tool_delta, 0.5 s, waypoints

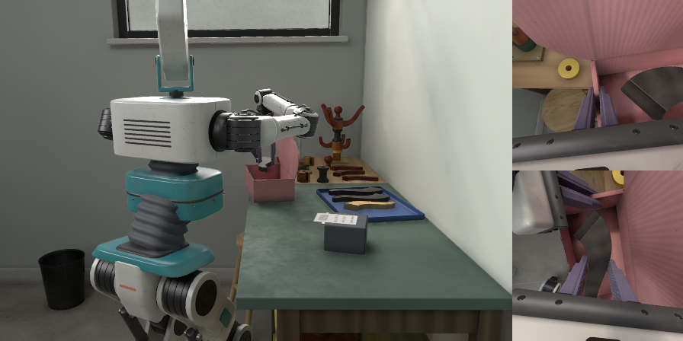R 38 354 1740, 3 99 13, 98 0 -20, 41. L 39 414 1878, 54 84 7, 13 0 -99, 9. Base. Camera 1270, 0 22 98, 100 1 0

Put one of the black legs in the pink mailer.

R487501585501500495460 L500500501500500500498 B500500500
